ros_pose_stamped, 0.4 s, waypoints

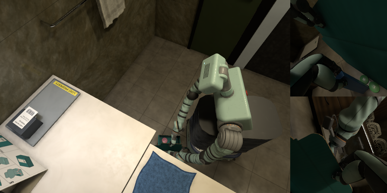R 409 131 252, 34 16 -93, 0 98 18, 0, tips 13 35 104, 18 44 105, 5 45 105. L 392 191 139, -10 -10 -99, -97 23 7, 10, tips 12 -27 104, 17 -49 105, 3 -50 105. Base. Camera 561 510 1757, 6 -49 -87, -100 -9 -2
right_pose: {position: {x: 0.4095, y: 0.1313, z: 0.2519}, orientation: {x: 0.017, y: 0.981, z: 0.087, w: 0.173}}
right_gripper: {position: 0.0000}
right_thumb: {thumb_x: 0.0126, thumb_y: 0.0347, thumb_z: 0.1038}
right_index: {index_x: 0.0175, index_y: 0.0437, index_z: 0.1051}
right_middle: {middle_x: 0.0047, middle_y: 0.0453, middle_z: 0.1049}
left_pose: {position: {x: 0.3916, y: 0.1907, z: 0.1390}, orientation: {x: 0.621, y: -0.780, z: 0.011, w: 0.070}}
left_gripper: {position: 0.0098}
left_thumb: {thumb_x: 0.0125, thumb_y: -0.0268, thumb_z: 0.1045}
left_index: {index_x: 0.0168, index_y: -0.0489, index_z: 0.1054}
left_middle: {middle_x: 0.0034, middle_y: -0.0495, middle_z: 0.1048}
base: {forward: 0.0000, left: 0.0000, turn_left: 0.000}

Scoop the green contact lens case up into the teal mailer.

right_pose: {position: {x: 0.4093, y: 0.1305, z: 0.2520}, orientation: {x: 0.017, y: 0.981, z: 0.087, w: 0.173}}
right_thumb: {thumb_x: 0.0173, thumb_y: 0.0597, thumb_z: 0.0908}
right_index: {index_x: 0.0158, index_y: 0.0252, index_z: 0.0952}
right_middle: {middle_x: 0.0039, middle_y: 0.0369, middle_z: 0.1007}
left_pose: {position: {x: 0.3899, y: 0.1865, z: 0.1390}, orientation: {x: 0.621, y: -0.781, z: 0.011, w: 0.070}}
left_gripper: {position: 0.0000}
left_thumb: {thumb_x: 0.0137, thumb_y: -0.0450, thumb_z: 0.0983}
left_index: {index_x: 0.0166, index_y: -0.0371, index_z: 0.1006}
left_middle: {middle_x: 0.0033, middle_y: -0.0438, middle_z: 0.1027}
base: {forward: -0.0004, left: 0.0004, turn_left: -0.001}
